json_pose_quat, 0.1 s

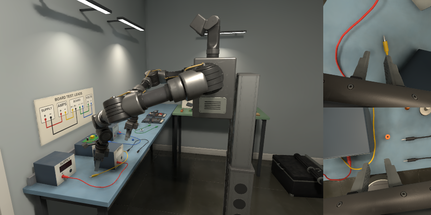R 564 -61 158, 29 2 -96, 7 -100 0, 30. L 643 187 76, 28 2 -96, 40 -91 9, 30. Base. Camera 75 1040 630, 22 -95 -22, -97 -23 -1
{"right": {"position": [0.564, -0.061, 0.158], "rotation": [0.007, -0.989, -0.032, -0.147], "gripper": 0.030}, "left": {"position": [0.643, 0.187, 0.076], "rotation": [0.019, 0.968, 0.209, 0.139], "gripper": 0.030}, "base": [0.000, 0.000, 0.000]}

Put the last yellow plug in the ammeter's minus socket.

{"left": {"position": [0.663, 0.172, 0.069], "rotation": [0.018, 0.956, 0.256, 0.139]}}
